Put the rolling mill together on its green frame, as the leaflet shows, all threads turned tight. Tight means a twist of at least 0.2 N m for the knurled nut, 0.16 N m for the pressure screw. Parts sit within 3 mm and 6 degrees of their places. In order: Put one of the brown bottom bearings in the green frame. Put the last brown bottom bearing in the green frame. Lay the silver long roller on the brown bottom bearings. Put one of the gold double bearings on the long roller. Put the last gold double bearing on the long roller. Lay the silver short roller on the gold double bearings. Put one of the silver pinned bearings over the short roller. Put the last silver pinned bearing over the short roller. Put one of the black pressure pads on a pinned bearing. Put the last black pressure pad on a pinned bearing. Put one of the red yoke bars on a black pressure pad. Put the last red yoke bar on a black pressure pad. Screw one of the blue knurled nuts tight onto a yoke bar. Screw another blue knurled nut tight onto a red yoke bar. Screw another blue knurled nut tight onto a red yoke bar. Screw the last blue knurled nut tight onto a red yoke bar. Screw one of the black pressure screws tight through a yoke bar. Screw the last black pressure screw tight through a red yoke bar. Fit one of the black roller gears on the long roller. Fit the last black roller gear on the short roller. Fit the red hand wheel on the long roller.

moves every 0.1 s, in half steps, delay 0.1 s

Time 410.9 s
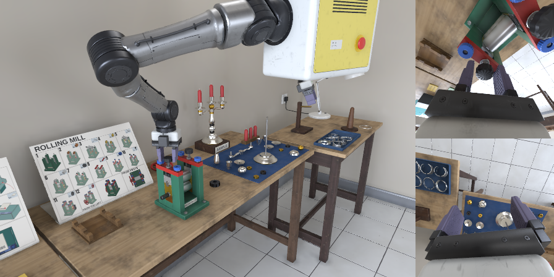C519 R629578610535593486464500407094e662470611 L463603493500600500599500485040e445510428

L500500500500402500500
L500500500500394500500
L500502500500392500500
L500500500500390500500
L500500500500392500500
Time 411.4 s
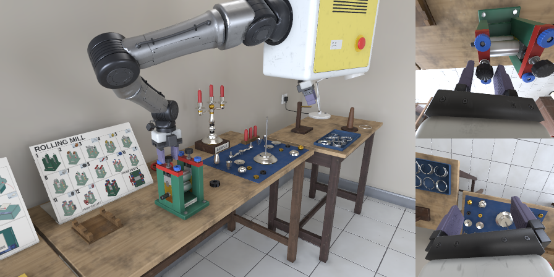C519 R629578610535593486464500407094e662470611 L463603493500600500577500564040e446511427

L500500500500392500500
L500500500500392500500e499500502
L500500500500390500500
L500500500500390500500
L501500498500392500500
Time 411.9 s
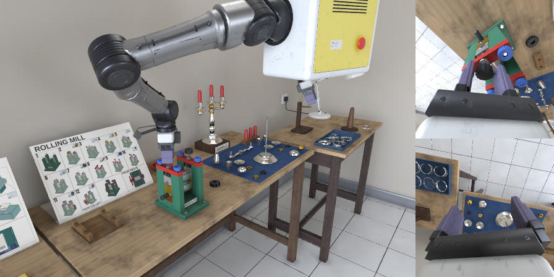C519 R629578610535593486464500407094e662470611 L463603493500600500484500599040e446512427

L500500500500392500500
L500500500500392500500
L500500500500392500500
L500500500500392500500
L500500500500392500500
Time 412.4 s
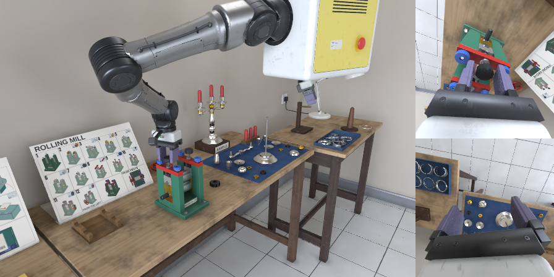C519 R629578610535593486464500407094e662470611 L463603493500600500407500537040e447514426

L500500500500392500500
L500500500500392500500
L500500500500392500500e500500500
L500500500500392500500
L500500500500392500500
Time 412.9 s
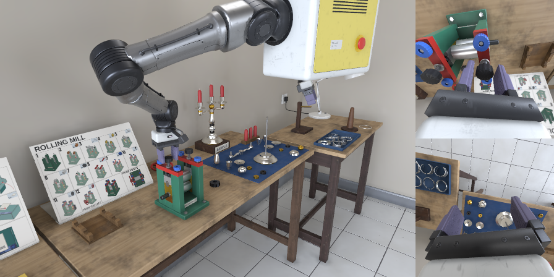C519 R629578610535593486464500407094e662470611 L463603493500600500420500440040e448515425

L500502500500392500500
L500500500502392501500
L500498500502392501500
L500500500500392500500
L500500500500392500500
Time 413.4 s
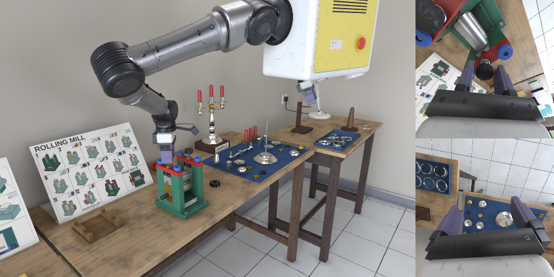C519 R629578610535593486464500407094e662470611 L463603493500600500510500400040e449516423

L500500500500392500500
L500500500500416500500
L500500500500460500500
L500500500500490500500
hold
